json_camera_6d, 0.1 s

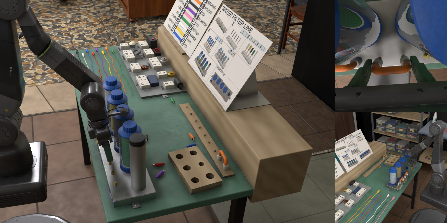R -209 136 1373, 12 80 59, 30 54 -79, 72. Base. Camera 957, 2 -83 -56
{"arm": {"position": [-0.209, 0.136, 1.373], "rotation": [0.945, -0.271, 0.181, 0.304, 0.537, -0.787], "gripper": 0.072}, "base": [0.000, 0.000, 0.000]}

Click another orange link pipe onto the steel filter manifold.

{"arm": {"position": [-0.208, 0.143, 1.377], "rotation": [0.946, -0.270, 0.181, 0.304, 0.537, -0.787], "gripper": 0.062}, "base": [0.000, 0.000, 0.000]}
